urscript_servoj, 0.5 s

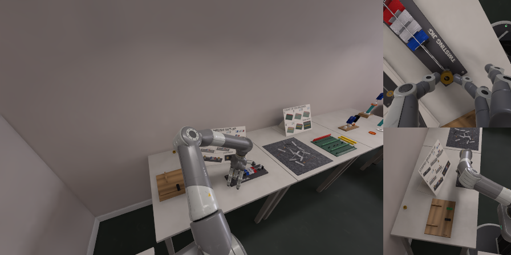R joints 4 65 -69 104 46 77 109, 400 -425 71, 0 0 -100, -66 75 0, 26, tips 0 -27 175, 30 95 176, 0 23 177, -30 95 176. Torso joints 761. Camera 20 116 850, 75 -38 -55, -45 -89 0
servoj([0.0668, 1.1265, -1.1992, 1.8100, 0.8099, 1.3416, 1.9076])
rq_move(212)
set_thumb([0.000, -0.027, 0.175])
set_index([0.030, 0.095, 0.176])
set_middle([0.000, 0.023, 0.177])
set_ring([-0.030, 0.095, 0.176])
set_torso([0.761])

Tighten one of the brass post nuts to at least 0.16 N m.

servoj([0.1177, 1.0285, -1.0928, 1.8111, 0.7416, 1.2232, 1.4712])
rq_move(196)
set_thumb([0.000, -0.030, 0.176])
set_index([0.030, 0.096, 0.176])
set_middle([0.000, 0.027, 0.177])
set_ring([-0.030, 0.096, 0.176])
